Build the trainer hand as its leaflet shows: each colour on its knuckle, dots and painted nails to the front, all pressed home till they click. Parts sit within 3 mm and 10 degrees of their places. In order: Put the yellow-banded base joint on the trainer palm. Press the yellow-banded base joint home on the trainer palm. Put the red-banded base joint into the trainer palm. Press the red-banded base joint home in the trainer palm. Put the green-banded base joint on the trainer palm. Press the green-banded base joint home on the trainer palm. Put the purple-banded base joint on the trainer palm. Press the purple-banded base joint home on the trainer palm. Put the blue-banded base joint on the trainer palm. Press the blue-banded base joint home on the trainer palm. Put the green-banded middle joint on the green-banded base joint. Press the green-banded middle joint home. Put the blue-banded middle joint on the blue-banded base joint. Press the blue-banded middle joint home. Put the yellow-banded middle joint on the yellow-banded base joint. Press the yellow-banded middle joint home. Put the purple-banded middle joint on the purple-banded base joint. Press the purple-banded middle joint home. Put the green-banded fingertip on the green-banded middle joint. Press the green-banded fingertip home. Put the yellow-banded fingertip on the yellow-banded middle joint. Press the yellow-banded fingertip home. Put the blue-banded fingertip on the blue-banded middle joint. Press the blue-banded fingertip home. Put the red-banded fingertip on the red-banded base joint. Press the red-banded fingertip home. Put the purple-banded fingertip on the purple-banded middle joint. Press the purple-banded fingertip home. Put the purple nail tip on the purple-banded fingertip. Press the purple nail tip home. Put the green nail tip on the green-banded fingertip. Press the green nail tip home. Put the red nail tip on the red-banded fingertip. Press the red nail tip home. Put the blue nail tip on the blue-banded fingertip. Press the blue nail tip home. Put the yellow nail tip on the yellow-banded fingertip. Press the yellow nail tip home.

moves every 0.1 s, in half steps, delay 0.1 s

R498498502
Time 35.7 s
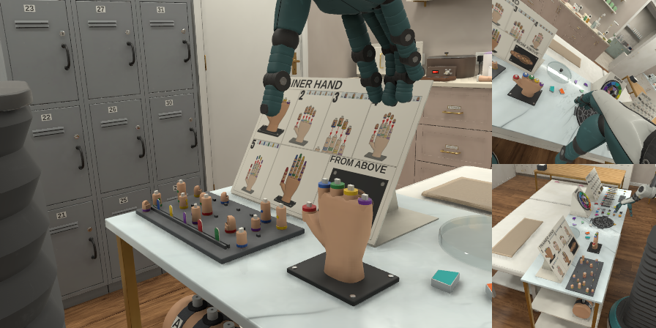C514 R521510357500600500590500544096t515488623i521606624m504606625r487607622l472604602e498402292

hold
Ri501500500r500489501l500498501
Ri502500500m501500500r500458494l502476507
Ri502500500m502500500r502437467l506446496
Rm502500500r503449447l507439468
Rr502477457l505461455
Rl501489465
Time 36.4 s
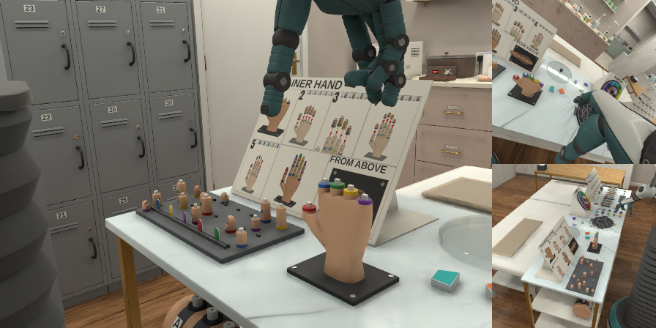C514 R521510357500600500590500544096t515488623i523605624m506606625r489543591l477550598e498402292

Rr500500496l500500486
Rt500501500i501499500m500499500r500501495l500501493
Rt500512501i500485501m500488500
Ri500485501
Rt500514501i500487500m500488500
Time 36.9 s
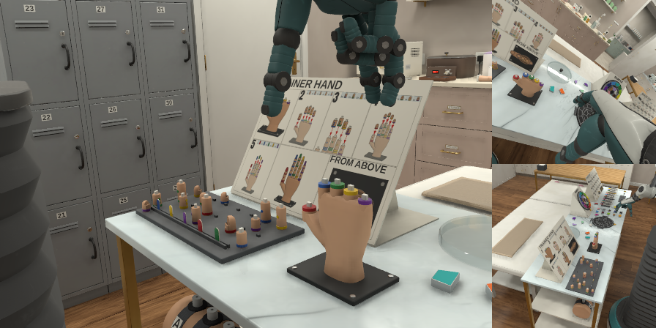C514 R521510357500600500590500544096t515491624i524601625m506603625r490540567l478539560e498402292

Rt500512500i500489500m500488500
Rt500513500i500488500m500488500
Rt500513500i500488500m500488500
Rt500512500i500488500m500488500
Rt500510500i500490500m500488500
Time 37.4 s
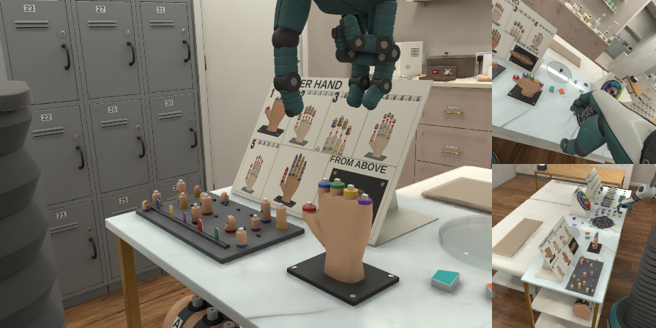C514 R521510357500600500590500544053t515512624i523579625m506583625r490540566l478539559e498402292

Rt500509500i500495500m500493500
Rt500502500i500497500m500495500
Rt500503500m500497500
Rt500503499i500497499m500497499r500500499
Rt501511498i500494499m500494498r500500497l501501498
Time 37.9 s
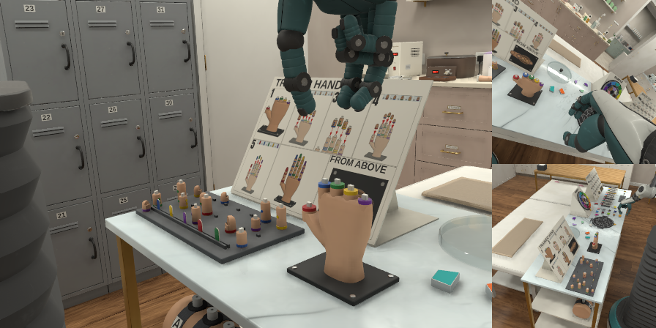C514 R521510357500600500590500544032t515523625i523569625m506570625r490540566l478539559e498402292

Rt500504499i500498499m500498499r500500499l501500500
Rt500508498i500497499m500496499r500500498l501500499
Rt499495501i500504501m500503501r500500502l500500502
Rl500500501
hold
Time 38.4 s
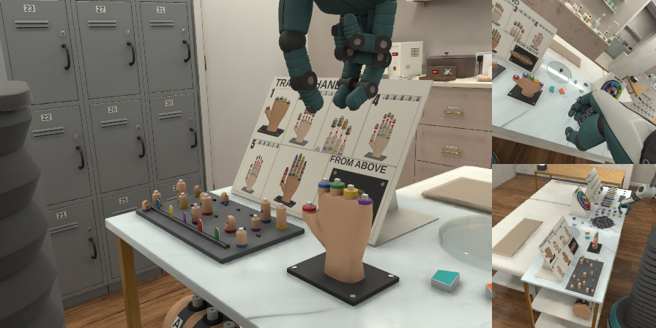C514 R521510357500600500590500544023t515529623i523567625m506567624r490540565l479539559e498402292

hold
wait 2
R497496505
R497494505
hold
hold
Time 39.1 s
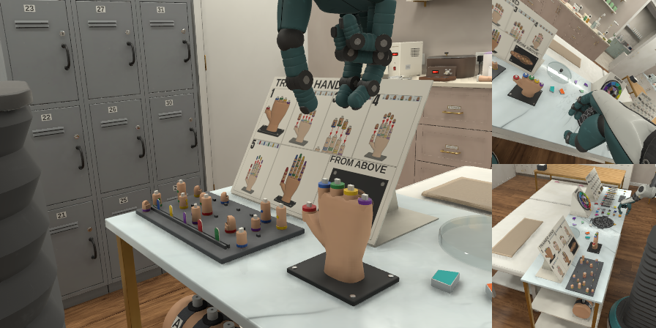C514 R521510357500600500590500544029t515525624i523569625m506569625r490540566l479539559e498401292

hold
R498496502
R496486503e501492494
R496468503e499476494
R496454503e499462494
R496458503e503464495
R496472501e503476495
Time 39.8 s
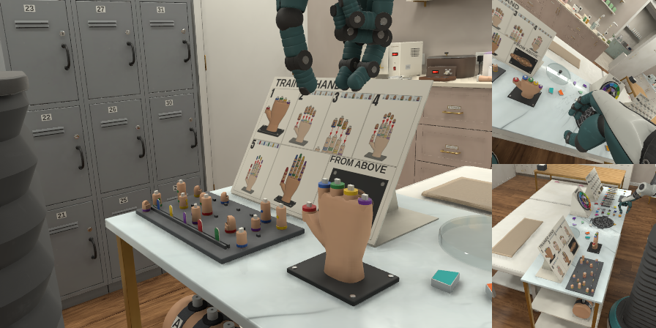C514 R521505357500600500590500544029t515525624i523569625m506569625r490540566l479539559e497396292

hold
hold
R500500502
hold
hold
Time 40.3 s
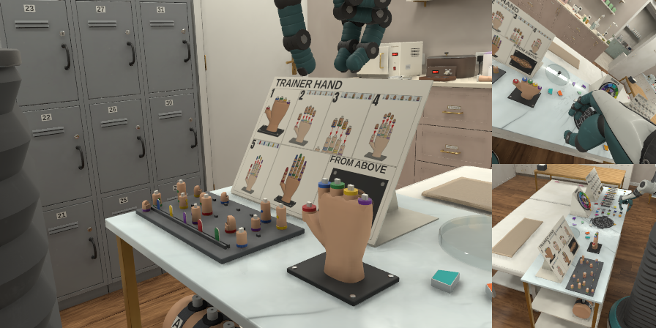C514 R521502357500600500590500544029t515525624i523569625m506569625r490540566l479539559e497393292

hold
B500503501
B499510503
B497517505
B496525507
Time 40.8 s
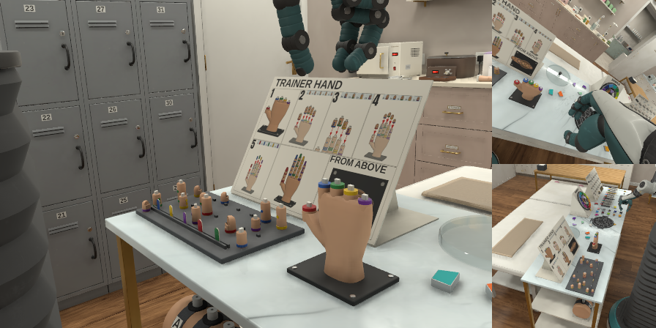C514 R520502359500600501590500544029t515525624i523569625m506569625r490540566l479539559e497393294

B495532509
B494539510
B493545512
B493551514
B492554515
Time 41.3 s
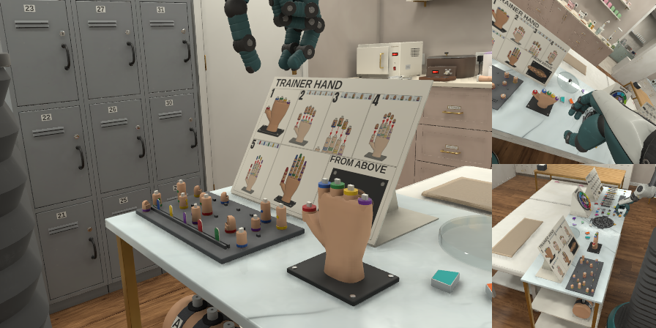C514 R508501380500600500588500547029t515525624i523569625m506569625r490540566l479539559e488392312

B491559516
B490561517
B490564518
B490564518
B490565518
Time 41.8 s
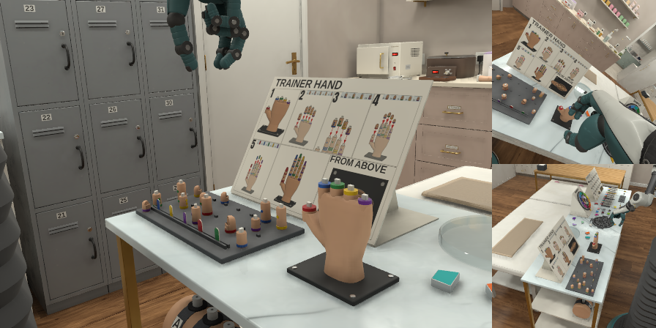C514 R488501411500600500585500553029t515525624i523569625m506569625r490540566l479539559e473393341

B490565518
B490562517
B490559517
B491555516
B493550514
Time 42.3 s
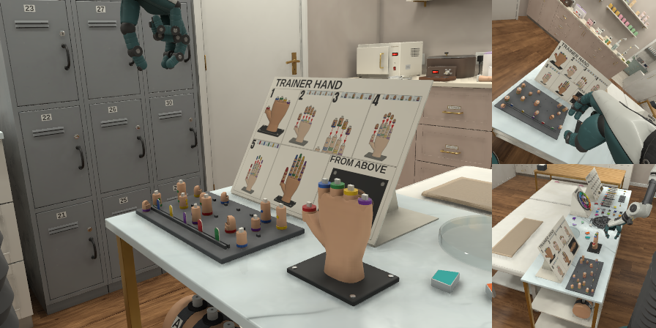C514 R465501443500600500582500558029t515525624i523569625m506569625r490540566l479539559e455393371

B493545512
B494539511
B495533509
B496526507
B497518505
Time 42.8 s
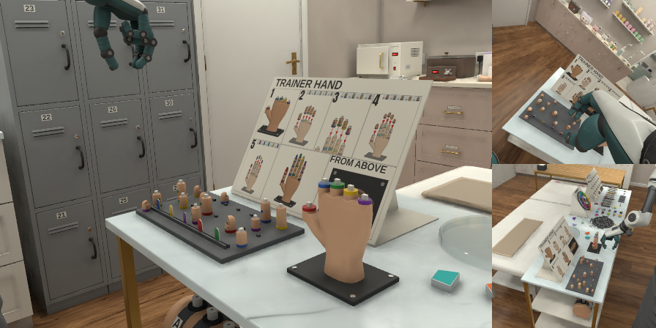C514 R450501462500600500579500561029t515525624i523569625m506569625r490540566l479539559e441394391

B498511503
hold
hold
hold
hold
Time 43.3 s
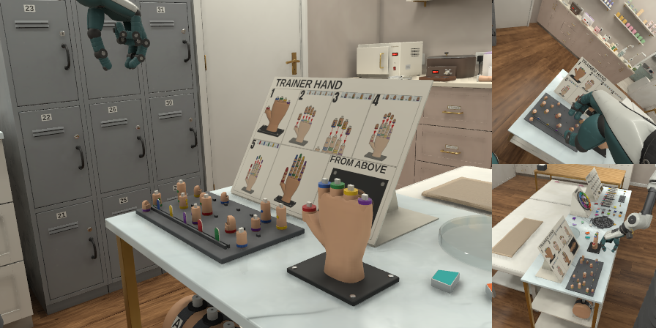C514 R447502465500600500579500562029t515525624i523569625m506569625r490540566l479539559e438394396

hold
hold
hold
hold
hold
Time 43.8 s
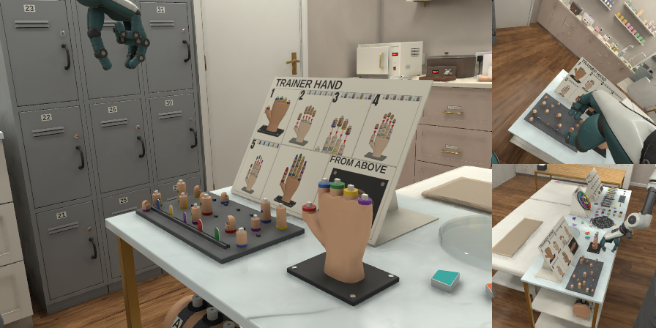C514 R447501465500600500579500562029t515525624i523569625m506569625r490540566l479539559e438393397

hold
R498496502
R503494504500500498500
R513490504501502496500
R525486501503502495500
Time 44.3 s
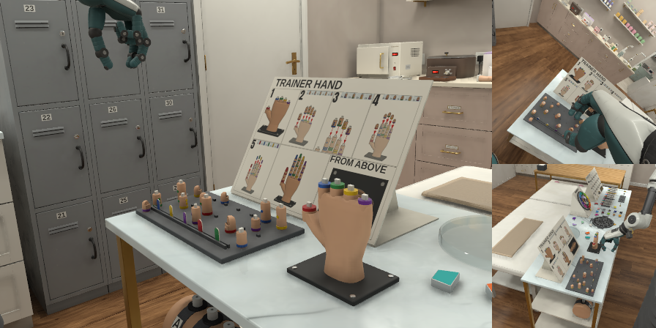C514 R448501465500600500579500562029t515525624i523569625m506569625r490540566l479539559e437393397

R535482499505504493500
R544476495504506491500
R552472494506508489500
R562466492506508489500
R569464488505508487500
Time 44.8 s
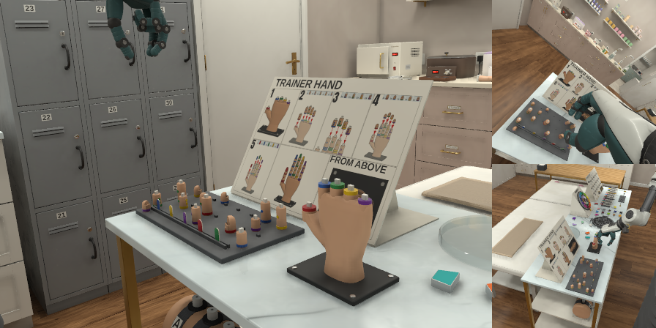C514 R459496464507600504581492558029t515525624i523569625m506569625r490540566l479539559e437395389

R578462480507510484500
R582460473507514484500
R587458466507516486500
R589456457507516486500
R592458449507516486500
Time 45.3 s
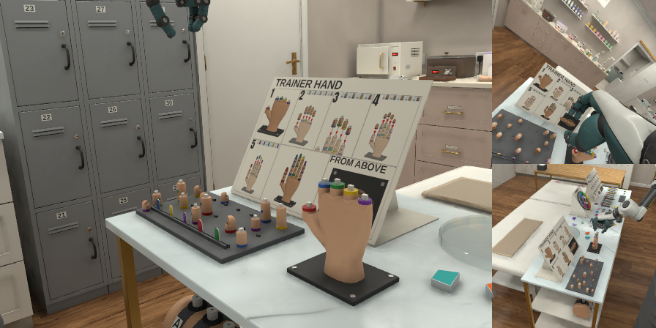C514 R479487458519598508585479548029t515525624i523569625m506569625r490540566l479539559e436402375

R592462439505518487500
R592464428504520487500
R594468420504522489500
R596470407502522489500
R597474395500522490500
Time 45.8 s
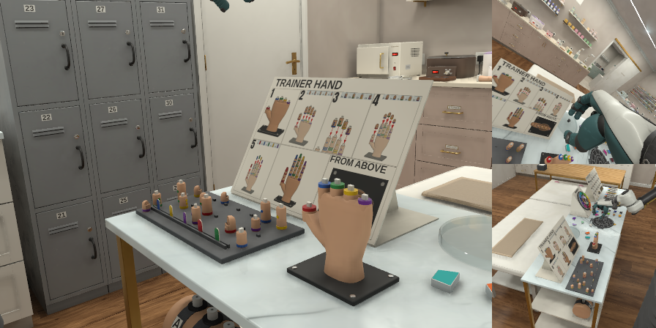C514 R503479441530595509589469533029t515525624i523569625m506569625r490540566l479539559e432416359

R598478378496522491500
R594484369493522493500
R585490366489520496500
R575496368485518499500
R562504375484516503500
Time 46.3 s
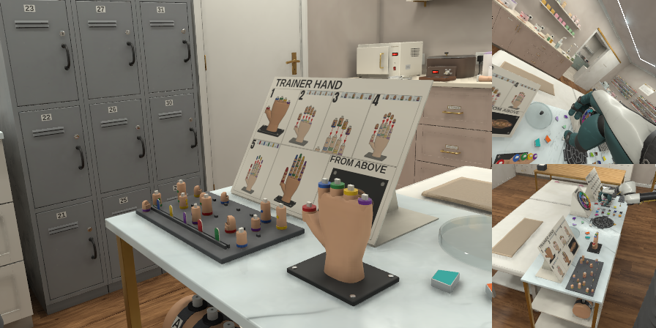C514 R526475409535594499592466519029t515525624i523569625m506569625r490540566l479539559e428440349

R550514384483512507500e500570510
R540524394486506511500e506574517
R530536406487502515500
R523544420489496516500
R514554440491492518500
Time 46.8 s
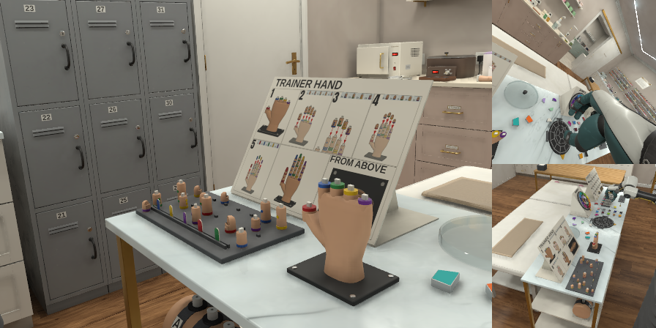C514 R537482382526596486596476516029t515525624i523569625m506569625r490540566l479539559e428457351

R510560457494488520500
R504564479496484521500
R501566494500478520500
R500564508502474518500
R496562521503472516500
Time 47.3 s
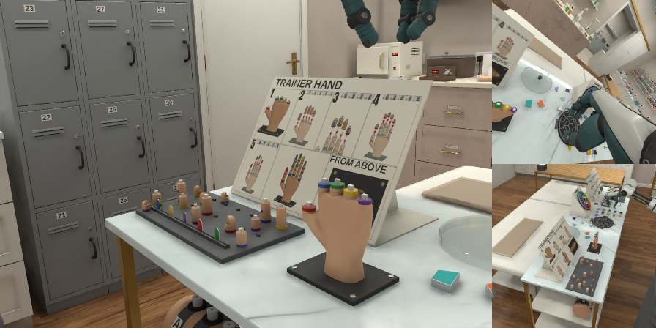C514 R539498374511598487595494530029t515525624i523569625m506569625r490540566l479539559e432469361

R495558536503472514500
R494552542504472511500
R493544548506470511500
R492538553506470509500
R493532555507472507500
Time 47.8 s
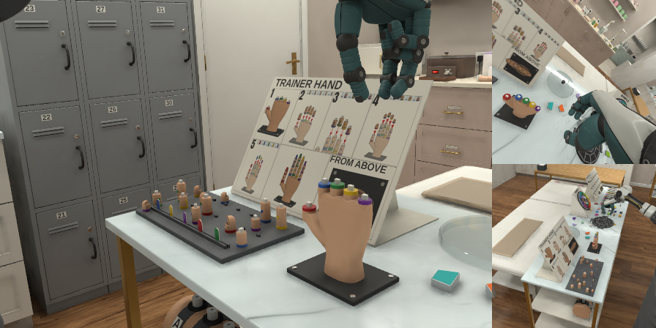C514 R538512384502600492585502553029t515525624i523569625m506569625r490540566l479539559e438474373

R492528553507474505500
R491522549507476503500
R491516545506480501500
R491510538506484501500
R492506530504486499500
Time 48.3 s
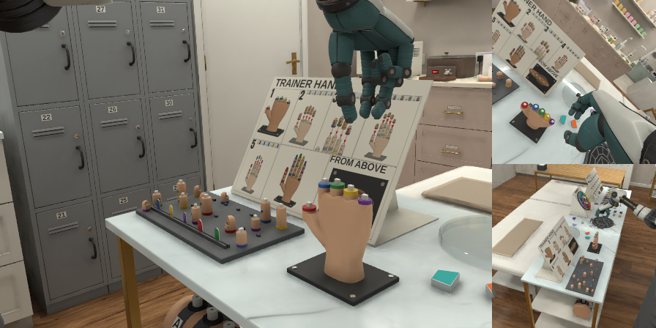C514 R537519396500600498573501569029t515525624i523569625m506569625r490540566l479539559e441476382

R493504524502488500500
R493500516
hold
hold
R496496499502500500500
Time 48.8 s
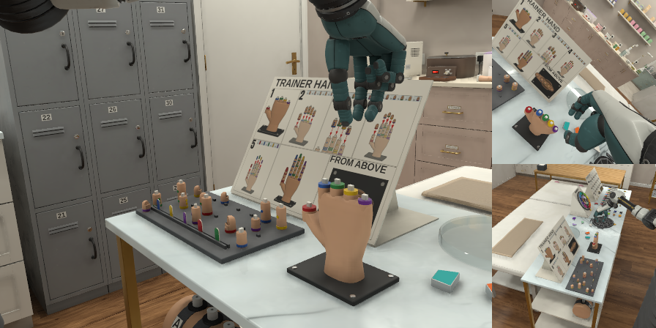C514 R537520400500600499568500574029t515525624i523569625m506569625r490540566l479539559e442476386

hold
hold
R494516501
R494538501498500500500
R494548501
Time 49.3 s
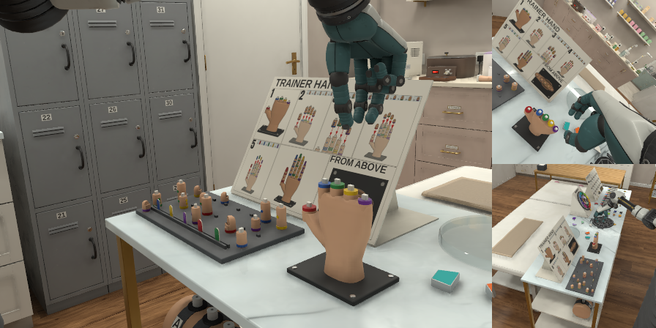C514 R537523400500600500568500574029t515525624i523569625m506569625r490540566l479539559e442476386

R496534501
R496518499
R494508499
hold
hold
